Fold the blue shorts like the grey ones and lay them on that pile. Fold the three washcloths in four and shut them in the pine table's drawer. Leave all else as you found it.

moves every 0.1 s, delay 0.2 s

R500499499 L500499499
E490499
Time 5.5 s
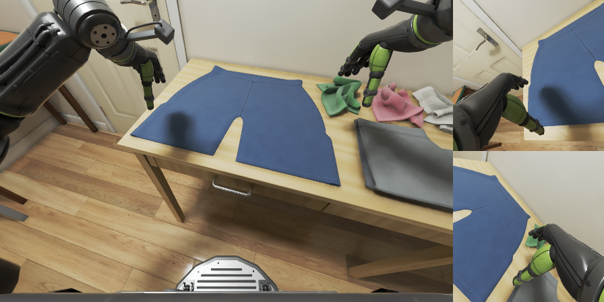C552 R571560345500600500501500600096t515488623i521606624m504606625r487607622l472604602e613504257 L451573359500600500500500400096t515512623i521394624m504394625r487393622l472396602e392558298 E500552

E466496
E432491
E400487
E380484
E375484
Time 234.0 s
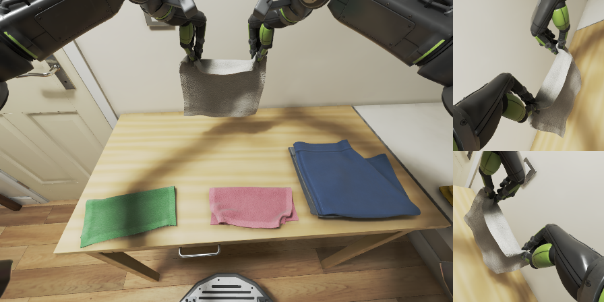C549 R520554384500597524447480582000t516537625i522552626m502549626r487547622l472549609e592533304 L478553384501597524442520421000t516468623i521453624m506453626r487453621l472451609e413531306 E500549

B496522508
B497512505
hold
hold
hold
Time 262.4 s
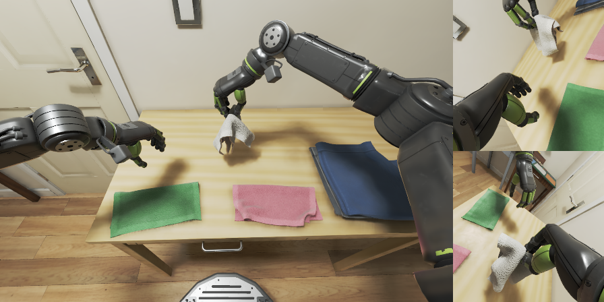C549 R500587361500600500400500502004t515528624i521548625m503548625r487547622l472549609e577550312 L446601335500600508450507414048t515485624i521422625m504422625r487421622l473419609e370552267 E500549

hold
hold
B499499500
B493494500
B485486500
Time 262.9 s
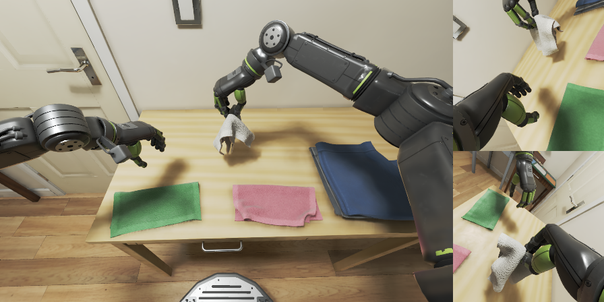C549 R500587361500600500400500502004t515528624i521548625m503548625r487547622l472549609e577550312 L446601335500600508450507414048t515485624i521422625m504422625r487421622l473419609e370552267 E500549

B476478500
B467471500
B460465500
B456460500
B454458499
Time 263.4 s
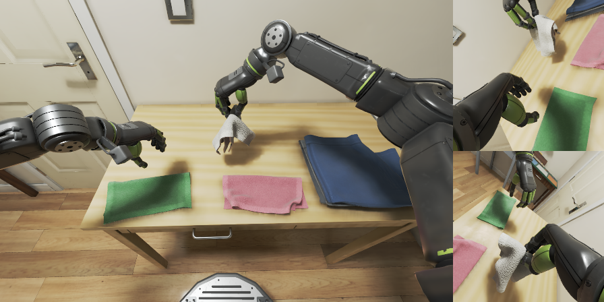C549 R501587360500600500400500502004t515528624i521548625m503548625r487547622l472549609e577550313 L447601334500600508450507414048t515485624i521422625m504422625r487421622l473419609e369551268 E500549

B453457499
B453457500
B455459500
B458462500
B464467499
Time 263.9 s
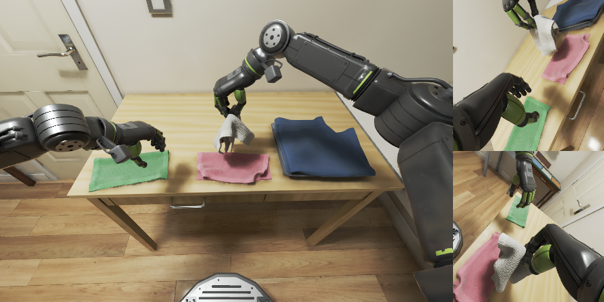C549 R500587361500600500400500502004t515528624i521548625m503548625r487547622l472549609e575550314 L446601335500600508449507414048t515485624i521422625m504422625r487421622l473419609e368552270 E500549

B471474500
B480482500
B488489500
hold
hold
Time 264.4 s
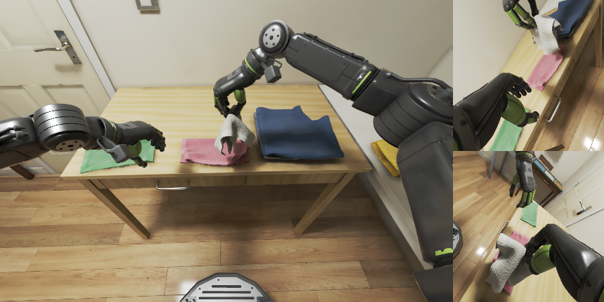C549 R499587361500600500400500502004t515528624i521548625m503548625r487547622l472549609e576550313 L446601336500600509450507414048t515485624i521422625m504422625r487421622l473419609e369552269 E500549

hold
hold
hold
hold
hold
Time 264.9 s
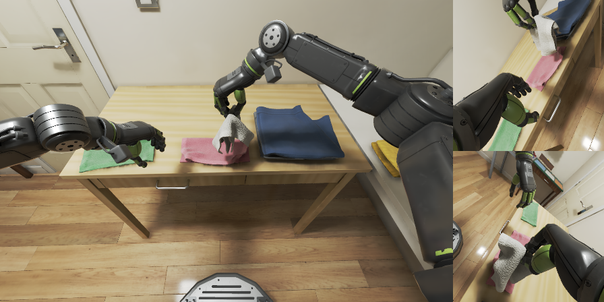C549 R500587361500600500400500502004t515528624i521548625m503548625r487547622l472549609e578550312 L446601335500600508450507414048t515485624i521422625m504422625r487421622l473419609e371552267 E500549

hold
hold
hold
hold
hold
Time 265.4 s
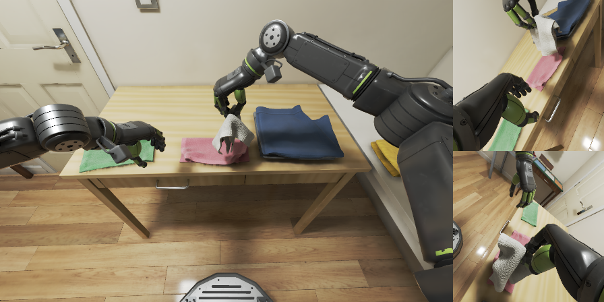C549 R500587361500600500400500502004t515528624i521548625m503548625r487547622l472549609e577550312 L446601335500600508450507414048t515485624i521422625m504422625r487421622l473419609e370552267 E500549

hold
hold
hold
hold
hold
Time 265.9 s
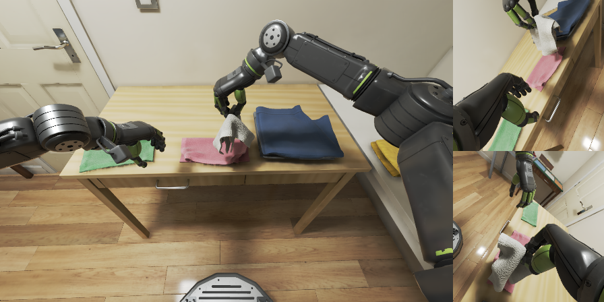C549 R500587361500600500400500502004t515528624i521548625m503548625r487547622l472549609e577550312 L446601335500600508450507414048t515485624i521422625m504422625r487421622l473419609e370552267 E500549

hold
hold
hold
hold
hold
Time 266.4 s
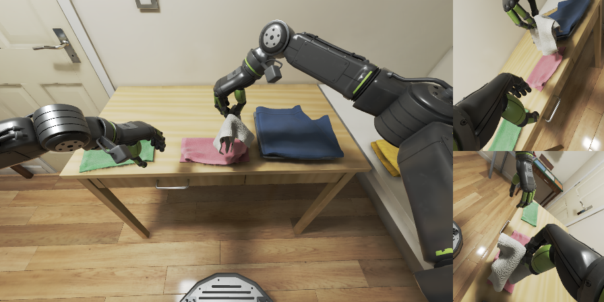C549 R500587361500600500400500502004t515528624i521548625m503548625r487547622l472549609e577550312 L446601335500600508450507414048t515485624i521422625m504422625r487421622l473419609e370552267 E500549

hold
hold
hold
hold
hold
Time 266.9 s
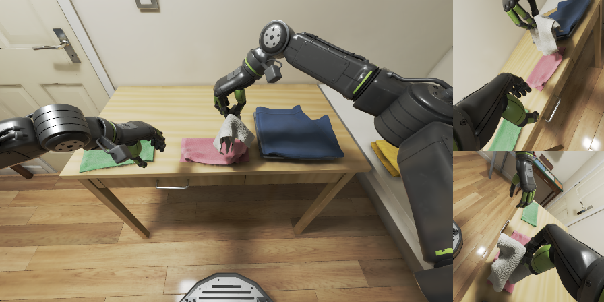C549 R500587361500600500400500502004t515528624i521548625m503548625r487547622l472549609e577550312 L446601335500600508450507414048t515485624i521422625m504422625r487421622l473419609e370552267 E500549

hold
hold
hold
hold
hold
L501507499503498500500t500494500i500505500m500505500r500505500l500504500
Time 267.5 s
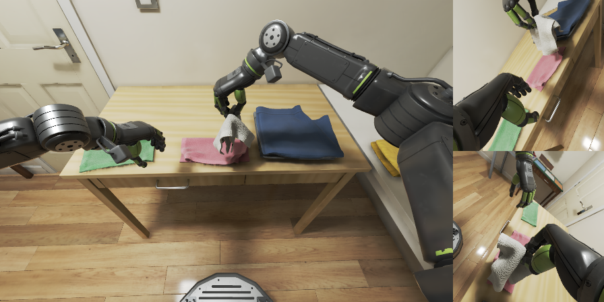C549 R500587361500600500400500502004t515528624i521548625m503548625r487547622l472549609e577550312 L446601335500600508450507414048t515485624i521422625m504422625r487421622l473419609e370552267 E500549

L501516498507496499500
L501525496510494499500t500494500i500505500m500505500r500505500l500504500
L502530496512493499500i500502500m500501500r500504500l500504500
L503531496514492498500t501490498i500505499m500503499
L503529496514492498500t500497500i500502500m500502500
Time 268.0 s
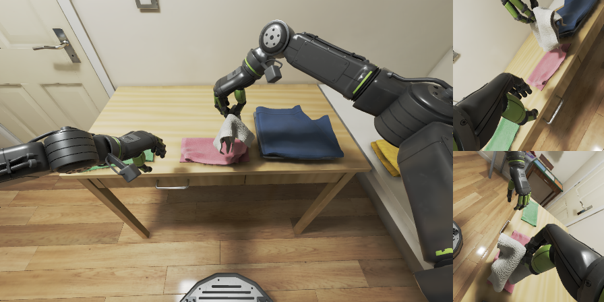C549 R500587361500600500400500502004t515528624i521548625m503548625r487547622l472549609e577550312 L446609335500598519456517412037t515479624i521427625m504427625r487426622l473423609e370555265 E500549

L503527496514493498500t500493498i500505499m500504499
L503526495515494498500t499505501i500499500m500500501
L502525493516494497500m500499500
L502523490515495497500e506525499
L502522489515495497500e507524501
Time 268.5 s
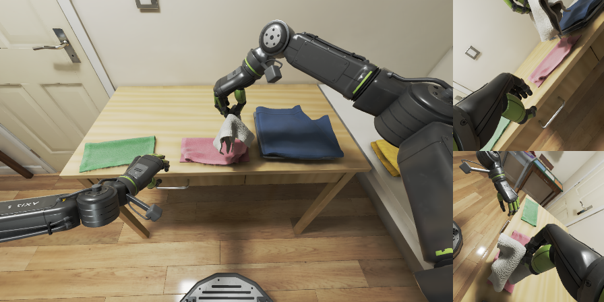C549 R500587361500600500400500502004t515528624i521548625m503548625r487547622l472549609e577550312 L447625334500590544469542415029t515474624i521431625m504430625r487428622l473426609e371567265 E500549

L503522489516495497500
L503521490515495497500
L503520492515495497500
L502520495515496496500
L502521497515498495500
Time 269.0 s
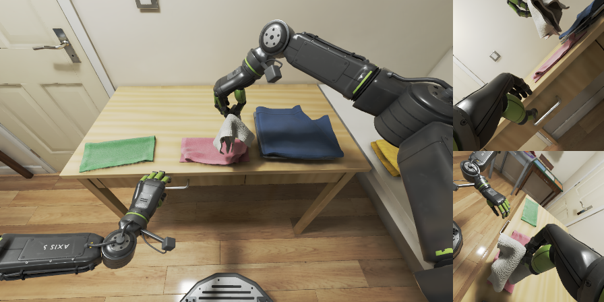C549 R500587361500600500400500502004t515528624i521548625m503548625r487547622l472549609e577550312 L448637329500574567480566427034t515478624i521429625m504429625r487428622l473426609e375582264 E500549

L502520499514498494500
L503520499514498494500
L502519500515498494500
L502518501514498494500e522524505
L502515505510499495500
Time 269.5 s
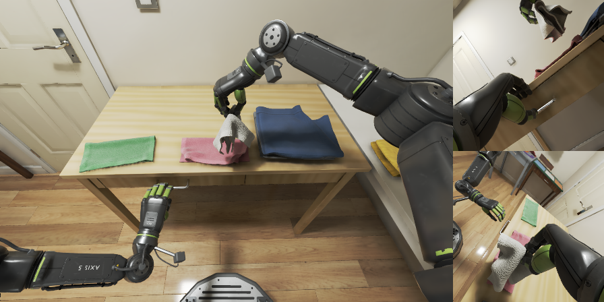C549 R500587361500600500400500502004t515528624i521548625m503548625r487547622l472549609e577550312 L449648329504553585491585447034t515478624i521429625m504429625r487428622l473426609e383597264 E500549

L502512509506499497500
L501509513
L501505514
L501502509
hold
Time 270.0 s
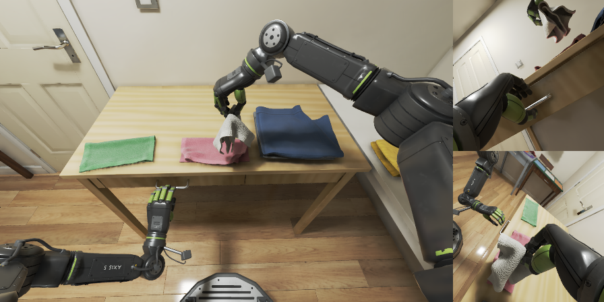C549 R500587361500600500400500502004t515528624i521548625m503548625r487547622l472549609e577550312 L449655334505541591498591459034t515478624i521429625m504429625r487428622l473426609e393606267 E500549

hold
hold
L500500500
L501501502
L501501503501500500500
L501501504
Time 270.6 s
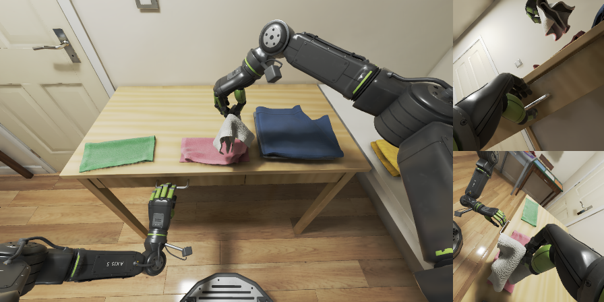C549 R500587361500600500400500502004t515528624i521548625m503548625r487547622l472549609e577550312 L449656336505541591498591459034t515478624i521429625m504429625r487428622l473426609e394607267 E500549

L501502504
L501501504
L500500505
L500500505
L500500505
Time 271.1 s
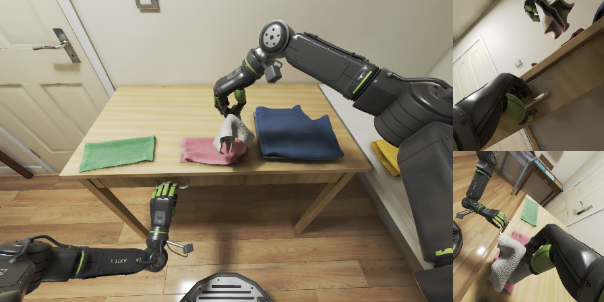C549 R500587361500600500400500502004t515528624i521548625m503548625r487547622l472549609e577550312 L450657338505540591498592460034t515478624i521429625m504429625r487428622l473426609e395608268 E500549

L501500505
L501500505
L501500505
L500499505
L500499504
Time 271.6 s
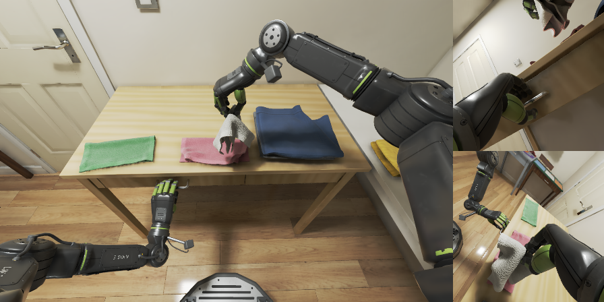C549 R500587361500600500400500502004t515528624i521548625m503548625r487547622l472549609e577550312 L449658342505540591498592460034t515478624i521429625m504429625r487428622l473426609e396608269 E500549

L501499504
L501499503
hold
hold
Lt500498500m500501500r500501500l500501500
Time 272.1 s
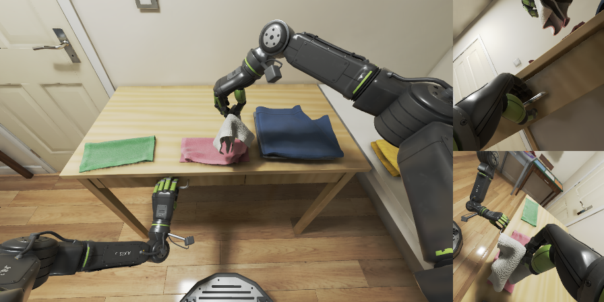C549 R500587361500600500400500502004t515528624i521548625m503548625r487547622l472549609e577550312 L449658344505540591498592460034t515478624i521429625m504429625r487428622l473426609e397608270 E500549

Lt500495500i500503500m500505500r500505500l500505500
Lt500495500
Lt500495500i500503500m500505500r500505500l500505500
Lt500496500i500503500m500505500r500505500l500505500
Lt500496500i500503500m500505500r500505500l500505500
Lt500496500i500504500m500505500r500505500l500505500
Lt500496500m500505500r500505500l500506500
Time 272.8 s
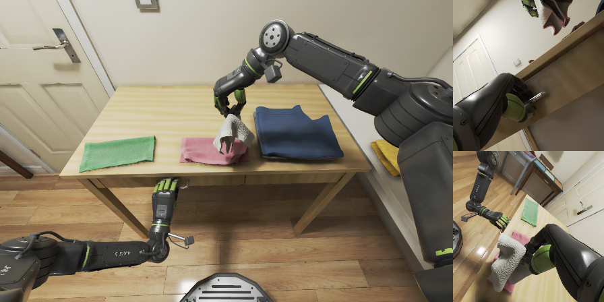C549 R500587361500600500400500502004t515528624i521548625m503548625r487547622l472549609e577550312 L449658344505540591498592460022t515471624i521433625m504435625r487435622l472432609e397608270 E500549

Lt500496500i500504500m500505500r500505500l500506500
Lt500496500i500504500m500505500r500505500l500506500
Lt500495500i500504500m500505500r500505500l500506500
Lt500495500i500504500m500505500r500505500l500506500
Lt500500499i500504501m500505500r500504500
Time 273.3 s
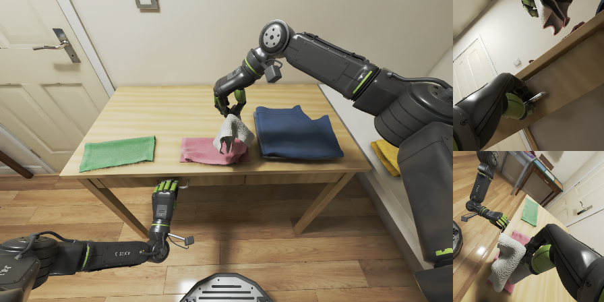C549 R500587361500600500400500502004t515528624i521548625m503548625r487547622l472549609e577550312 L449658344505540591498592460010t515465625i521439625m504443625r487443622l472442609e397608270 E500549

Lt500501499i500504500r500503500
Li500505500
Lt500499500i500505500r500502500
Lt501485495i500507497m501504498r500503500l501502499
Lt503472488i499513493m501507496r500503500
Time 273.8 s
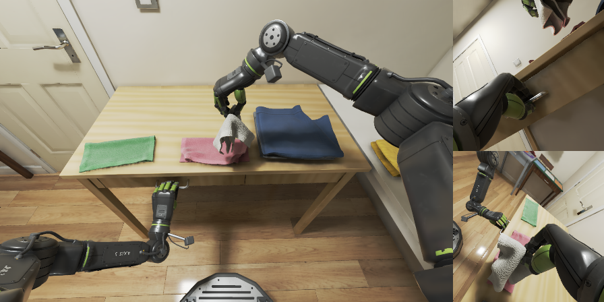C549 R500587361500600500400500502004t515528624i521548625m503548625r487547622l472549609e577550312 L449658344505540591498592460003t515465624i521445626m504450625r487449622l472447610e397608270 E500549

Lt505465482i499515491m501509495l501502499
Lt504468484i499514493m500507496
R501498498 Lr500502499l501503499
Lm500505497
Li502515493r502506497l501504499
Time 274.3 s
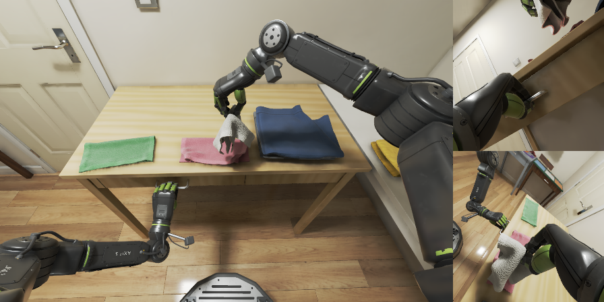C549 R500587361500600500400500502004t515528624i521548625m503548625r487547622l472549609e577550311 L449659344505541591497591459000t515460623i517450623m504454623r487452622l472447609e397608270 E500549

hold
hold
Lt503469484i497513494r500503498l501504499
hold
hold
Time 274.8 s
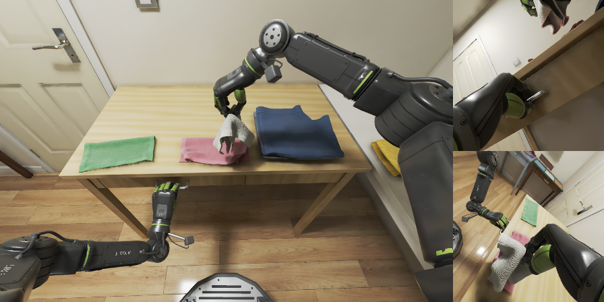C549 R500587360500600500400500502004t515528624i521548625m503548625r487547622l472549609e577550311 L449659344505541591497591459000t516460623i524451624m504455623r488454621l472448610e397608270 E500549

L502495493
L502495488
L503495482
L503494477
L503494475
L503495475t504468483i496513493m501505497
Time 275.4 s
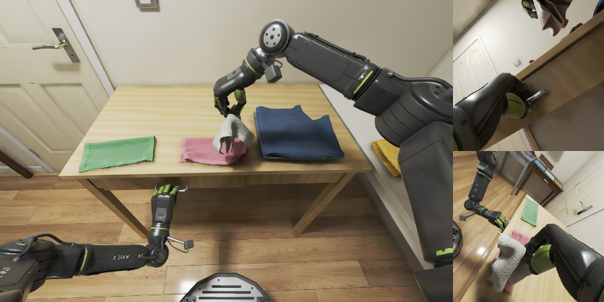C549 R500587360500600500400500502004t515528624i521548625m503548625r487547622l472549609e578550311 L449659340505541591497591459000t516460623i524451624m504455623r487454621l472448610e397608268 E500549

L503495476
L503494476
L503494476
L503495475
L502495475
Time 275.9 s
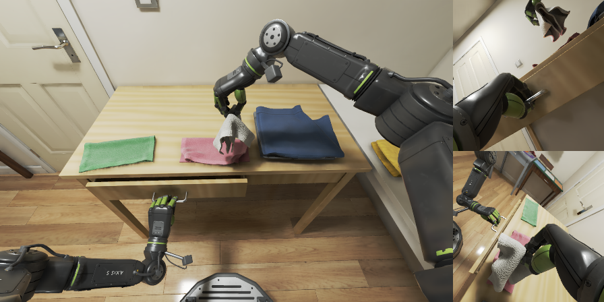C549 R500587360500600500400500502004t515528624i521548625m503548625r487547622l472549609e578550311 L450659329505541591497591459000t516460623i523451624m503455622r487454621l472448610e394609264 E500549

L502494475
L502494475
L502495475
L502495475
L502495475
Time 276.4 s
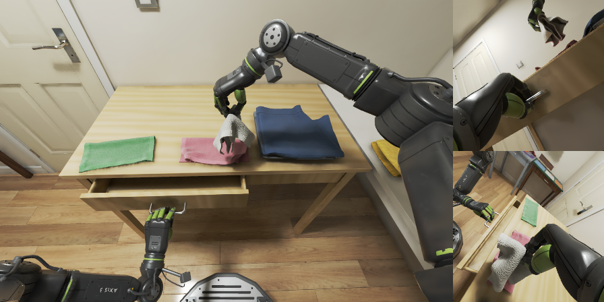C549 R500587360500600500400500502004t515528624i521548625m503548625r487547622l472549609e577550311 L450659318505541591497591459000t516460623i523451624m503455622r487454621l472448610e393610259 E500549

L502495475
L502495475
L502495475
L502495475
L502495475
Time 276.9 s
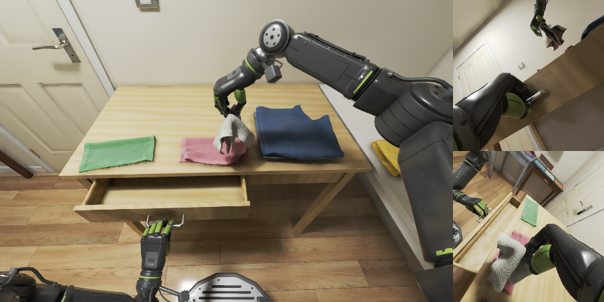C549 R500587360500600500400500502004t515528624i521548625m503548625r487547622l472549609e577550311 L450659308505541591497591459000t516460623i523451624m503455622r487454621l472448610e392611254 E500549

L502495475
L502495475
L502495475
L501494475
L501495475
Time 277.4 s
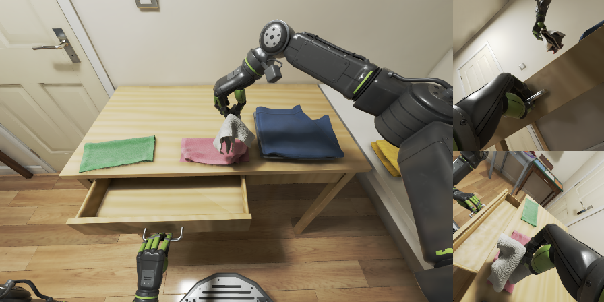C549 R500587361500600500400500502004t515528624i521548625m503548625r487547622l472549609e577550311 L451659296505541591497591459000t516460623i523451624m503455622r487454621l472448610e392612249 E500549

L501495475
L501495475
L501494476
L501495478
L501495481
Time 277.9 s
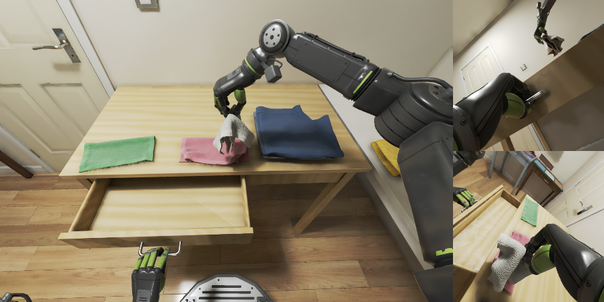C549 R500587361500600500400500502004t515528624i521548625m503548625r487547622l472549609e577550312 L451659285505541591497591459000t516460623i523451624m503455622r487454621l472448610e392613244 E500549

L501495484
L501495489
hold
hold
L501499499500500500500
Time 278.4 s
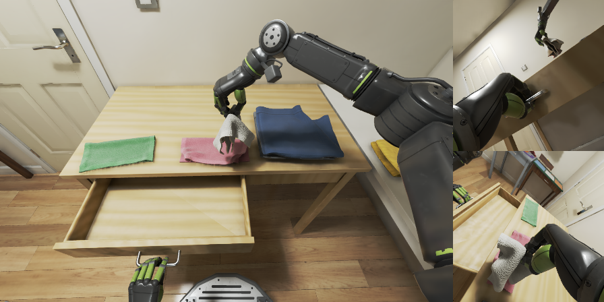C549 R500587361500600500400500502004t515528624i521548625m503548625r487547622l472549609e577550312 L451659281505541591497591460000t516460623i523451624m503455622r487454621l472448610e392614242 E500549

hold
hold
Li496514493
L501499499500500500500
hold
hold
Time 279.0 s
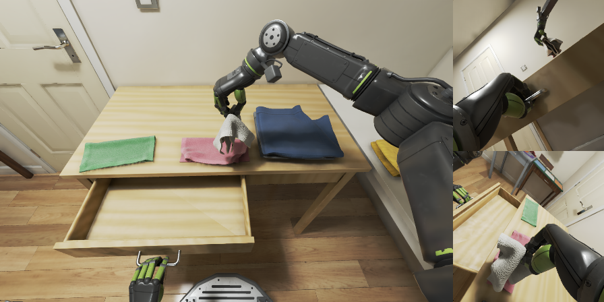C549 R500587361500600500400500502004t515528624i521548625m503548625r487547622l472549609e577550312 L451659282505541591496591459000t516458622i523451624m503456622r488455620l472448610e392614242 E500549

hold
Li496513493
Lt501484492i497507496m501502499r500501500l501502499
Lt500500499i502500500m500501500r500501500l500501500
Lt500504500i505497501m499498500r500498500l500498500
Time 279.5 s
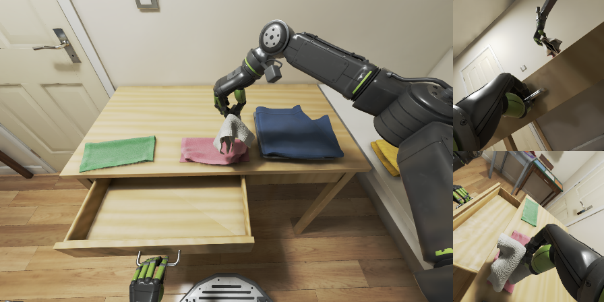C549 R500587361500600500400500502004t515528624i521548625m503548625r487547622l472549609e577550312 L451660282505541591495591459000t515457622i520450624m503456622r488455620l472448610e392614242 E500549

Lt500505500i503495501m499496500r500497499l500498500
Lt499511500i502489501m497486501r500486500l501489499
L500499499t499522501i501483501m498481502r499475503l501480499
Lt499515502i499485501m500481503r499484502l500484500
Lr500488500l500490500
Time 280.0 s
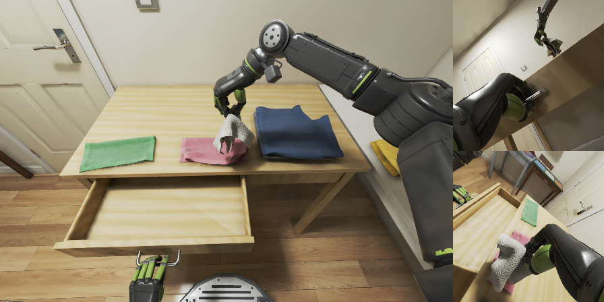C549 R500587361500600500400500502004t515528624i521548625m503548625r487547622l472549609e577550312 L451659282505541591496591459008t515467622i525441625m502447623r487446620l472440609e392614243 E500549

Li497496500m502492501
Lt500499500r501496500
Li498500500
Lt501499500m501499500
hold
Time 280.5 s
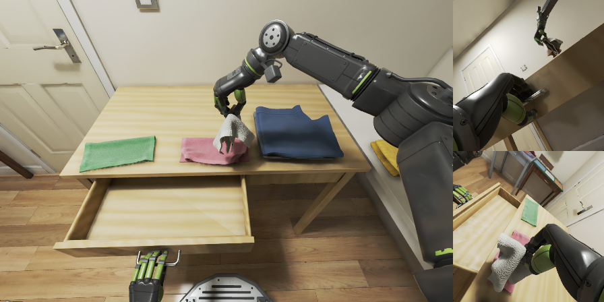C549 R500587361500600500400500502004t515528624i521548625m503548625r487547622l472549609e577550312 L451659282505541591496591459034t515478624i522429626m504429625r488428622l472426609e392614243 E500549

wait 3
L501493487500499498500e499500489
L501487475500499497500e496497479
L500480477499500498500e490491479
L499474488497500499500e484485484
L498467496495501499500e478478485
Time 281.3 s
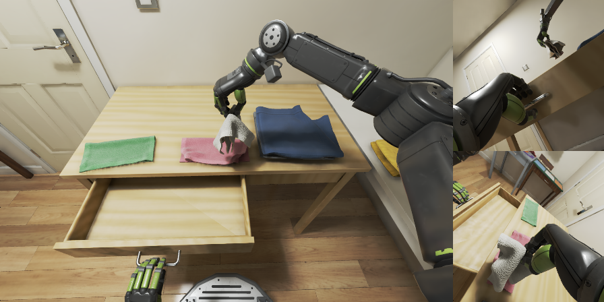C549 R500587361500600500400500502004t515528624i521548625m503548625r487547622l472549609e577550312 L451656275505541591499591459034t515478624i522429626m504429625r488428622l472426609e392613238 E500549

L497462500494502500500e476473490
L495463503493502501500
R500499498 L494468506493503501500
R498500496500499500500 L491473514492505501500
R497500495 L488476523492505501500
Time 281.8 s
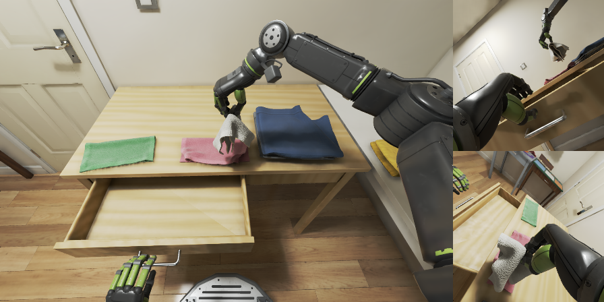C549 R500587361500600500400500502004t515528624i521548625m503548625r487547622l472549609e577550312 L449638275507551585498586449034t515478624i522429626m504429625r488428622l472426609e380601232 E500549

R496500493 L485478529492505501500
R495500491500499500500 L484479533492505501500
R494500489 L483480533492505501500
R494501488 L483481532492506501500
R493502487 L484483531492506502500
